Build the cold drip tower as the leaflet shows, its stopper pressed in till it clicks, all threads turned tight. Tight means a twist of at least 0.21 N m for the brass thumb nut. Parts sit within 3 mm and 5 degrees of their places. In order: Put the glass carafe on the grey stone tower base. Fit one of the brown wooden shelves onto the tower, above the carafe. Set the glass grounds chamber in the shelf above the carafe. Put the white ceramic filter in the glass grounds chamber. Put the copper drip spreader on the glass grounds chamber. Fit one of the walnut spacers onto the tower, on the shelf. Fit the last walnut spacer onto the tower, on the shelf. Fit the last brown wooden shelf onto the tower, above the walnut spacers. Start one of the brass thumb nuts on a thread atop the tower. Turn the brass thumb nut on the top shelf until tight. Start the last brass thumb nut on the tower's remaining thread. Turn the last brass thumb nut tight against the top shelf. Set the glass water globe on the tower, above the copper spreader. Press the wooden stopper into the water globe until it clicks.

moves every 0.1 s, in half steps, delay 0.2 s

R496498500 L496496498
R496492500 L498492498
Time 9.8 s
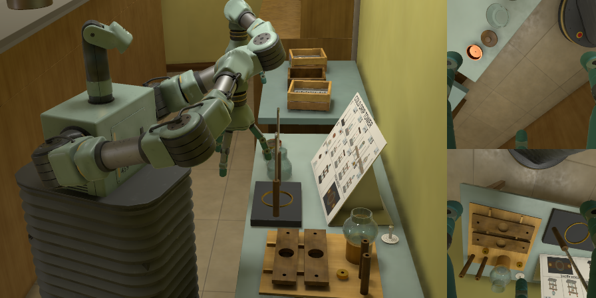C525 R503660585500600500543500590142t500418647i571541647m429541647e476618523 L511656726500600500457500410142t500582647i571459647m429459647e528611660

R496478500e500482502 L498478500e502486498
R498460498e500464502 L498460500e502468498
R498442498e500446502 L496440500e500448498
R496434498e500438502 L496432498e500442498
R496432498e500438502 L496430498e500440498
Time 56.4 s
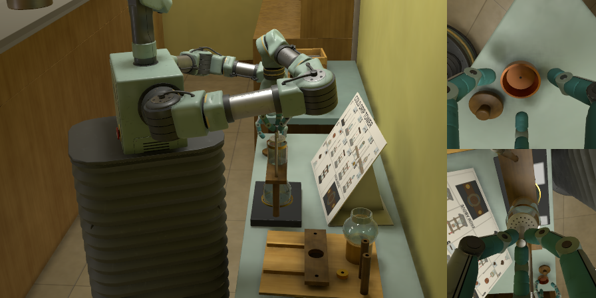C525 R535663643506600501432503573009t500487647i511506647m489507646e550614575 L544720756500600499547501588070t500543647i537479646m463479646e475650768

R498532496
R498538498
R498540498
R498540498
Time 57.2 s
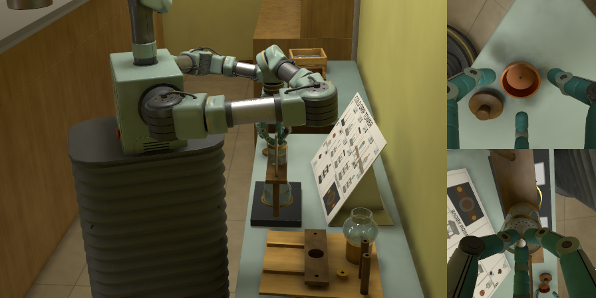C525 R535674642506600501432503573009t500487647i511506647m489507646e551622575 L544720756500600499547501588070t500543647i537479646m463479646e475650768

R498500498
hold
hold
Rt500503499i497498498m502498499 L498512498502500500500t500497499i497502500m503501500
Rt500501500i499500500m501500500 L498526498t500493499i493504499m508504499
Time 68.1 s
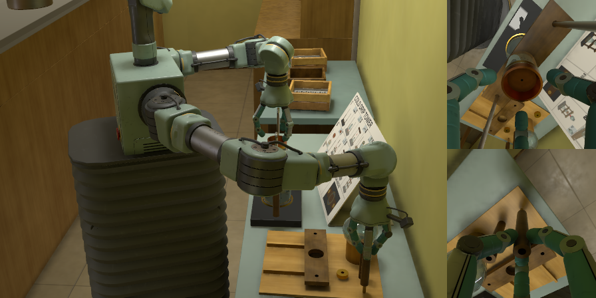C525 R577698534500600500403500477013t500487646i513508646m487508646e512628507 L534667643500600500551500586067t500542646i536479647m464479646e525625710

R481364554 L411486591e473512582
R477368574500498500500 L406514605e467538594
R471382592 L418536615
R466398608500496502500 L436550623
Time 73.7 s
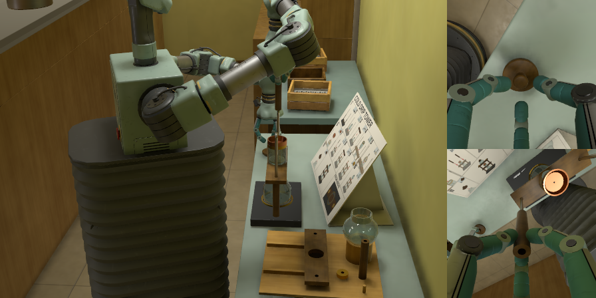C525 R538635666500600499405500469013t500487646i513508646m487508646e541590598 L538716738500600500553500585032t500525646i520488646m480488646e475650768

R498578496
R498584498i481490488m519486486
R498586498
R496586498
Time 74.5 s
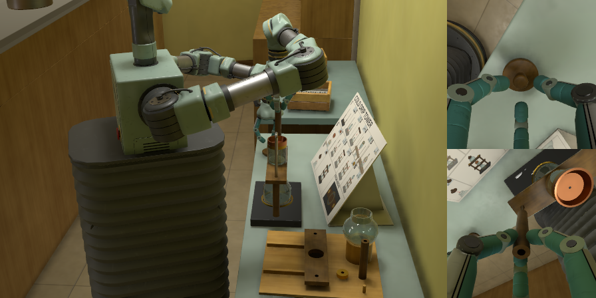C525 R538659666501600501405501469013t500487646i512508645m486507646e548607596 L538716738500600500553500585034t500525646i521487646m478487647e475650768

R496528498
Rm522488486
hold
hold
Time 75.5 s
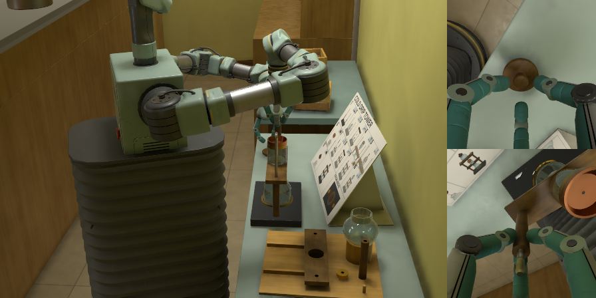C525 R538668666501600501405501469016t500485647i513508646m485507647e549614596 L538716738500600500553500585034t500525646i521487646m478487647e475649768

Rt500492500i506503500m495504500
Rt500494500i504502501m497503500
Ri503501501
Ri502501501
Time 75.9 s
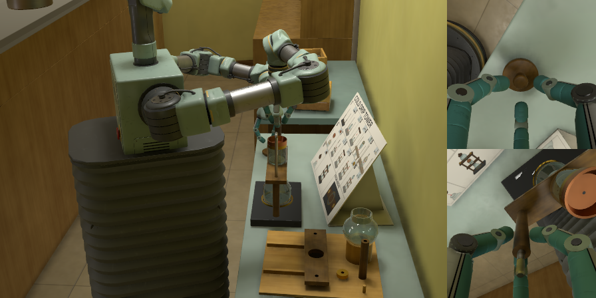C525 R538669666501600501405501469026t500479647i518511646m481510646e549615596 L538716738500600500553500585034t500525646i521487646m478487647e475649768

R498494498
R500480498
R500464498
R498448496
R498440496
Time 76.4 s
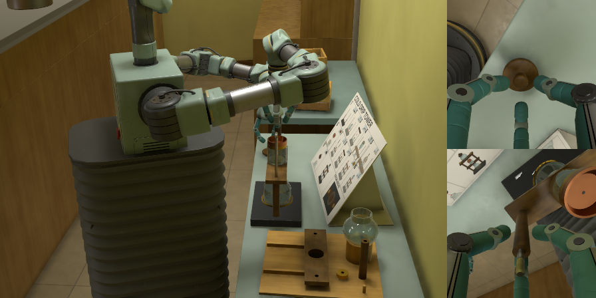C525 R538668666501600501405501469030t500477647i520512647m480512646e549614596 L538716738500600500553500585034t500525646i521487646m478487647e475649768

R496438496
R498436496
R500434494
R502434486
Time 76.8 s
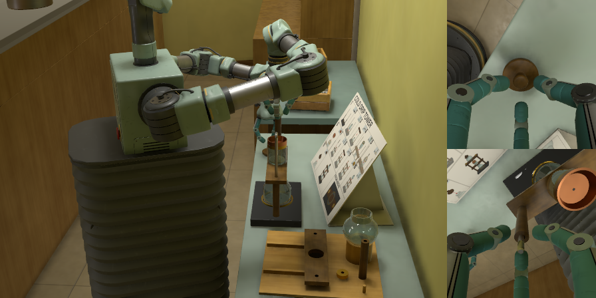C525 R538660666501600501405501469031t500477647i520512647m480512646e548608596 L538716738500600500553500585034t500525646i521487646m478487647e475649768

R513444458500498500500
R523456428500496500500
R534478394500494500500
R540496373
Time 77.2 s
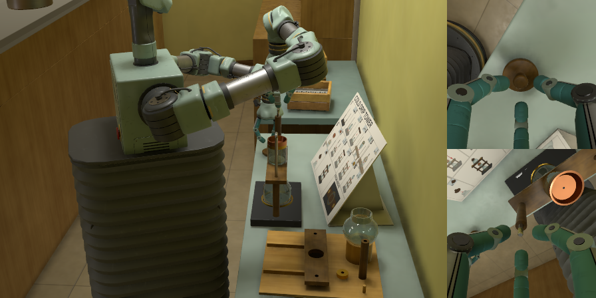C525 R539651664501600501405501469031t500477647i520512647m480512646e547602594 L538716738500600500553500585034t500525646i521487646m478487647e475649768

R544514363500494500500
R546524359498494500500
R546528359498494500500
R544532359498494500500
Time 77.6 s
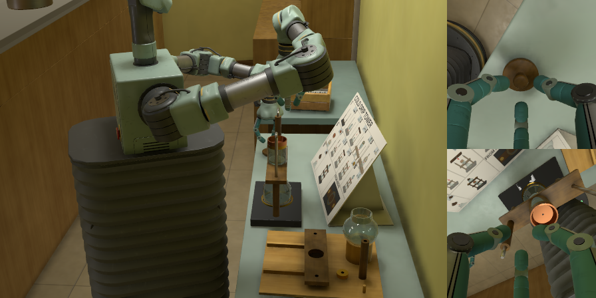C525 R545649647501600501406501466031t500477647i520512647m480512646e547600577 L538716738500600500553500585034t500525646i521487646m478487647e475649768

R544532359500494500500
R544532359500494500500
R546532357500494500500
R546532357
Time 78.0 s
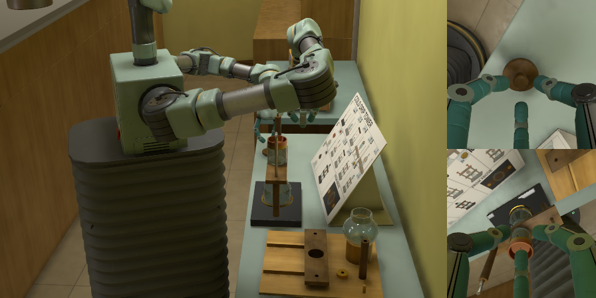C525 R553654626501600501407501463031t500477647i520512647m480512646e544604556 L538716738500600500553500585034t500525646i521487646m478487647e475649768

R546532359498494500500
R546532359
R546532361498494500500
R546532359500494500500
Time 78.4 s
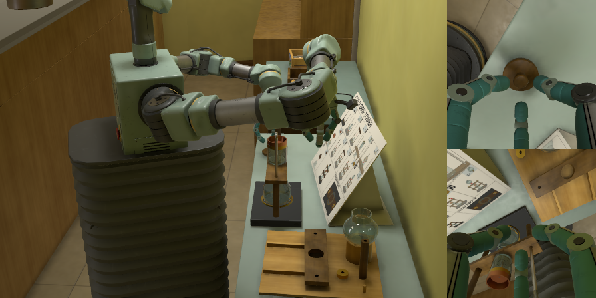C525 R560659604500600501408501460031t500477647i520512647m480512646e537608537 L538716738500600500553500585034t500525646i521487646m478487647e475649768

R546532359500494500500
R544532359500494500500
R544538363498494500500
R542548365498494500500
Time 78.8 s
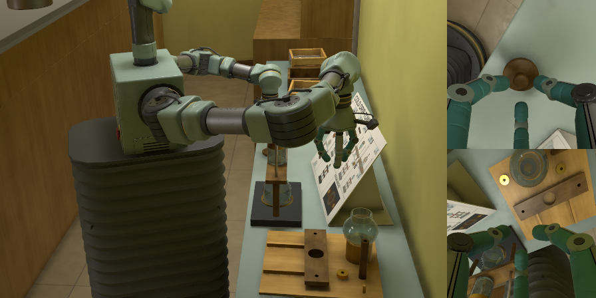C525 R568664582500600501410500457031t500477647i520512647m480512646e528612523 L538716738500600500553500585034t500525646i521487646m478487647e475649768

R540566375498494500500
R536584387
R527602410500494498500
R521612432500494498500
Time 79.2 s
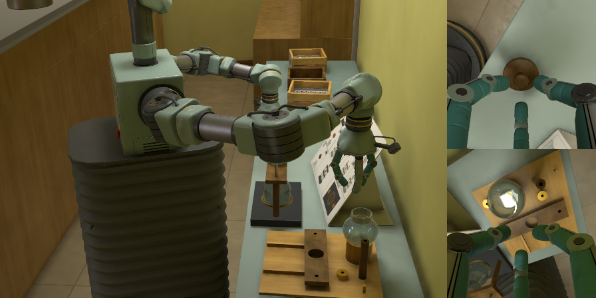C525 R576673559499600501411500454031t500477647i520512647m480512646e520618514 L538716737500600500553500585034t500525646i521487646m478487647e475649768

R511604458
R504584478498496498500
R500552490
hold
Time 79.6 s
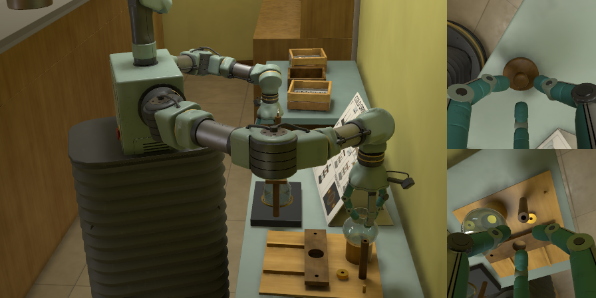C525 R579688549500600501412500452031t500477647i520512647m480512646e519624512 L538716737500600500553500585034t500525646i521487646m478487647e475649768

R498508500
R498500500500500500500
hold
hold
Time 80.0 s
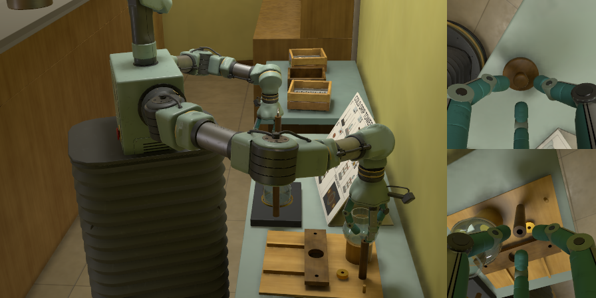C525 R580695548500600500413500451031t500477647i520512647m480512646e519626512 L538716737500600500553500585034t500525646i521487646m478487647e475649768

R498510504
R498524504
R498536504
R498540504
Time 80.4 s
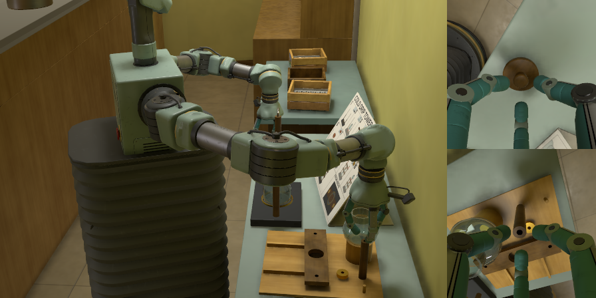C525 R580695548500600500413500451031t500477647i520512647m480512646e519627512 L538716737500600500553500585034t500525646i521487646m478487647e475649768

R498542502
R498538502
R498528500
hold
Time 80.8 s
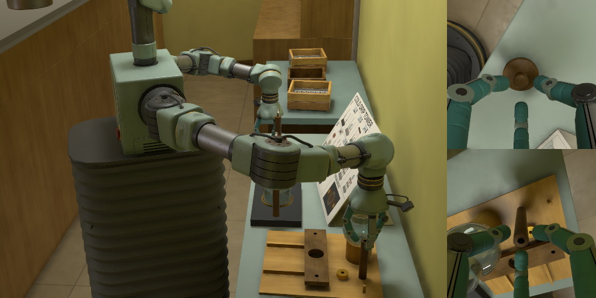C525 R580702548500600500413500451031t500477647i520512647m480512646e520630513 L538716737500600500553500585034t500525646i521487646m478487647e475649768

hold
hold
hold
hold
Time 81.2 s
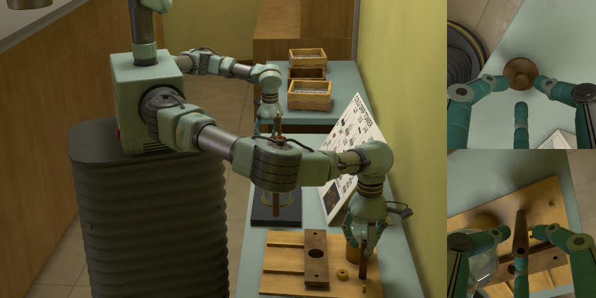C525 R580705548500600500413500451031t500477647i520512647m480512646e520631513 L538716737500600500553500585034t500525646i521487646m478487647e475649768

hold
R498496502
R498496504
hold
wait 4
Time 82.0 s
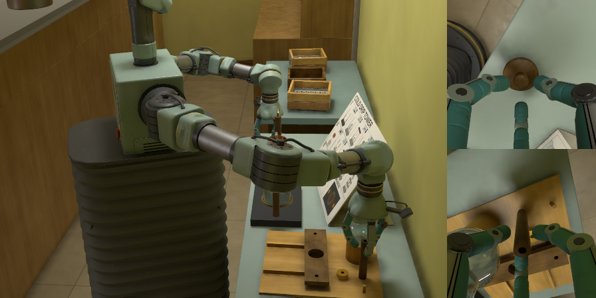C525 R580705549500600500413500451031t500477647i520512647m480512646e520631513 L538716737500600500553500585034t500525646i521487646m478487647e475649768

R496496498
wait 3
R498498500
hold
hold
Rt500505500i495497500m504498500
hold
Rt500505500m504498500
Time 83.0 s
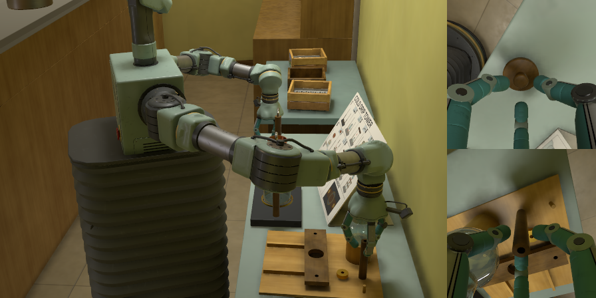C525 R580705548500600500413500451031t500477647i520512647m480512646e520631513 L538716737500600500553500585034t500525646i521487646m478487647e475649768

Rt500505500i495497500m504498500
Rt500505500i495497500m504498500
Rt500505500i495497500m504498500
Rt500501500i498499499m501499500
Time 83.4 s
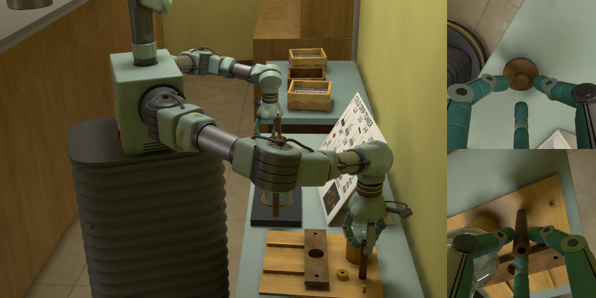C525 R580705548500600500413500451018t500483647i515509647m484509647e520631513 L538716737500600500553500585034t500525646i521487646m478487647e475649768

Rt500506497i491495495m509495496
Rt500512493i483490489m517490490
Rt500517490i478487485m522487485
R498488500i479488486
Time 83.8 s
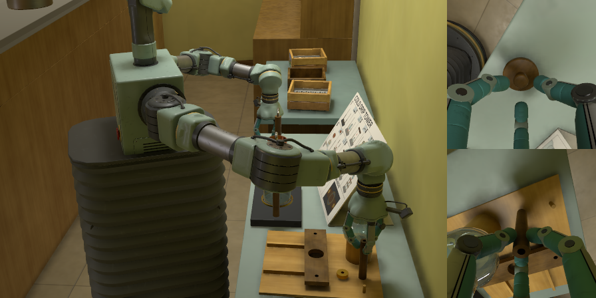C525 R580705548500600500413500451015t500485647i513507647m486508647e520631513 L538716737500600500553500585034t500525646i521487646m478487647e475649768

R498470500t500515492m521488486
R498452500
R498440500i479489487
R496424502500502500500
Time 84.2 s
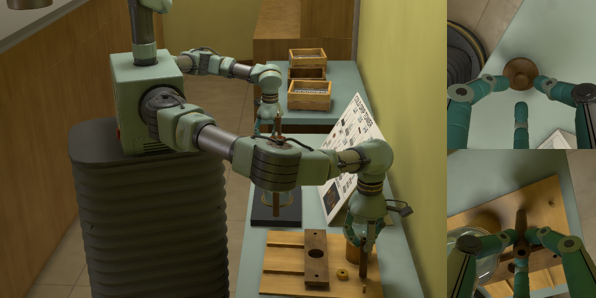C525 R580702548500600500413500451012t500487646i512506646m486508646e520630513 L538716737500600500553500585034t500525646i521487646m478487647e475649768

R494402506500508500500
R488380514500512500500
R482364522500516500500
R473358534500518500500
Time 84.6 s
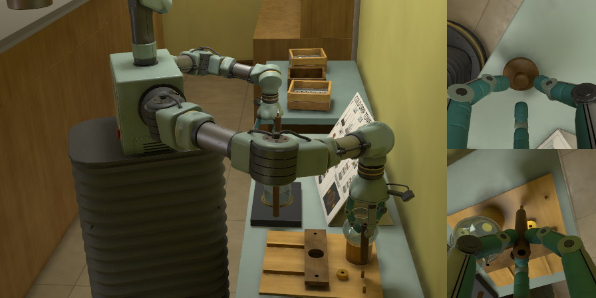C525 R580692549500600500412500452012t500487646i512506646m486508646e519626512 L538716737500600500553500585034t500525646i521487646m478487647e475649768

R467358548500518502500
R459362559498518502500i479490487
R451370571498518502500
R443380581500518500500
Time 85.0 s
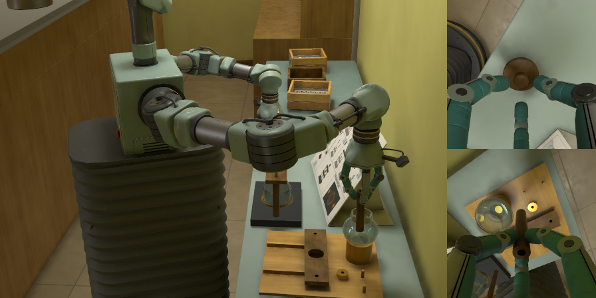C525 R576670554500600500408500461012t500487646i512506646m486508646e518618512 L538716737500600500553500585034t500525646i521487646m478487647e475649768

R435390591500518500500
R431402599500518500500
R426412603500518502500
R424420609500518502500
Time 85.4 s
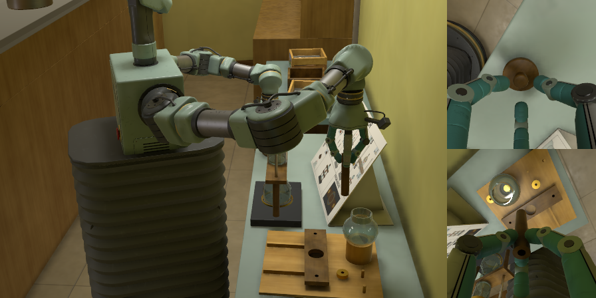C525 R568652567500600500405500470012t500487646i512507646m486508646e520610516 L538716737500600500553500585034t500525646i521487646m478487647e475649768

R420428613500518502500e535450559
R418434615500518500500
R416438617500518500500
R416442617500520500500i479491487m521487486
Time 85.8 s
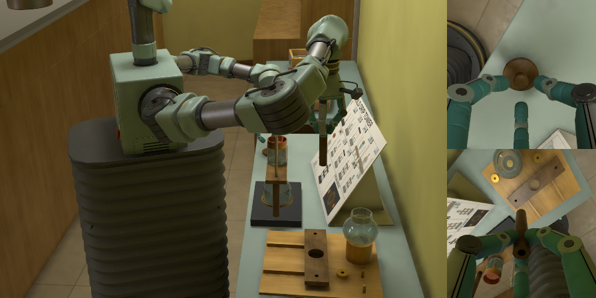C525 R556640584500600500402500479012t500487646i512507646m486508646e524602523 L538716737500600500553500585034t500525646i521487646m478487647e475649768

R416446619500520502500
R418456617502520502500
R418464615502518502500
R429482599502516500500t500513494i481492489m519488488
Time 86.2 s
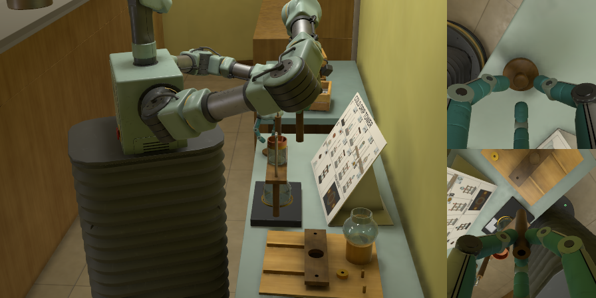C525 R544631602500600499401500490012t500487646i512507646m486508646e531595535 L538716738500600500553500585034t500525646i521487646m478487647e475649768

R445502575500514500500t500511494i483493490m517490489
R463514547t500511495i484494491m516490490
R480512524502506500500t500510495i485495492m516491491
hold
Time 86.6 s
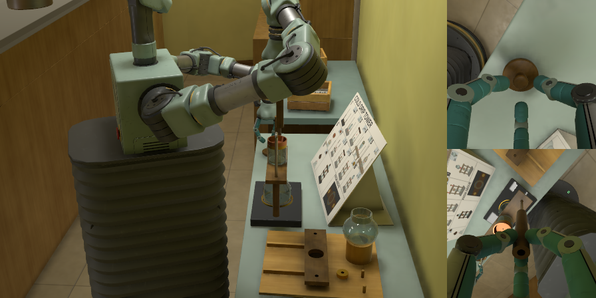C525 R533629617500600499400500498013t500486646i511507646m486508646e537592550 L538716738500600500553500585034t500525646i521487646m478487647e475649768

R496502500502502502500i486494492m516491490
hold
R498498498
R498498498500500500500
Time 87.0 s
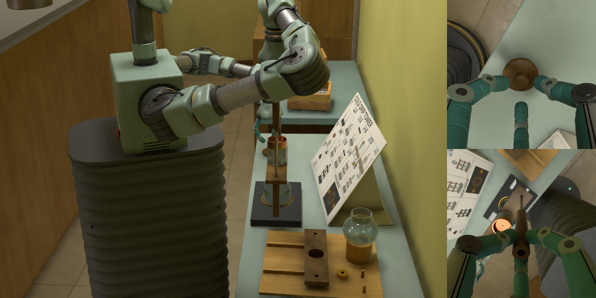C525 R532630619500600500400500500013t500486646i511507646m485508646e539593553 L538716738500600500553500585034t500525646i521487646m478487647e475649768

hold
hold
R498498496
hold
R498498496
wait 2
R498508496
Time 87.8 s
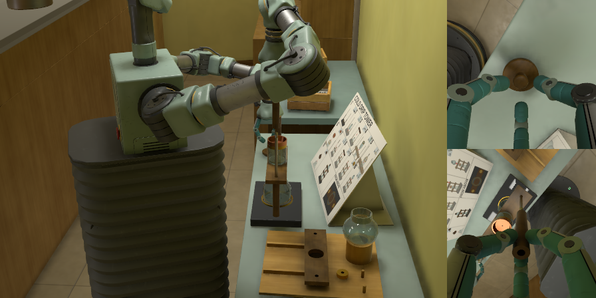C525 R532630619500600500400500500013t500486646i511507646m485508646e539593553 L538716738500600500553500585034t500525646i521487646m478487647e475649768

R500516494
R500524494t499510495m517492490
R500524496
R498518498
hold
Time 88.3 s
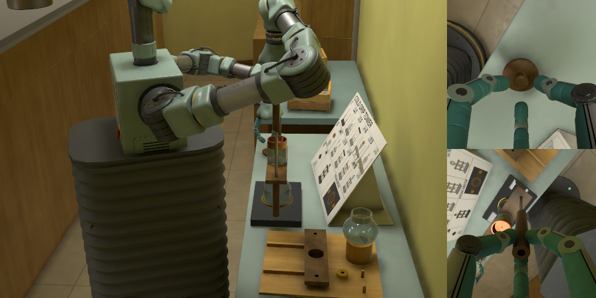C525 R532633619500600500400500500013t500486646i511507646m485508646e539594552 L538716738500600500553500585034t500525646i521487646m478487647e475649768

hold
hold
hold
R498514496
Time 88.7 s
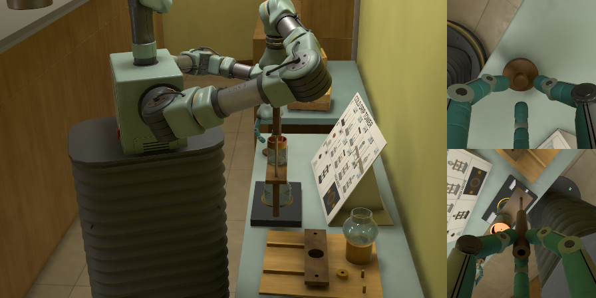C525 R532635619500600500400500500013t500486646i512507646m486508646e540596552 L538716738500600500553500585034t500525646i521487646m478487647e475649768

R496534496502500498500
R496556496
R498568498
R498582498t499510495i486493492m518491490
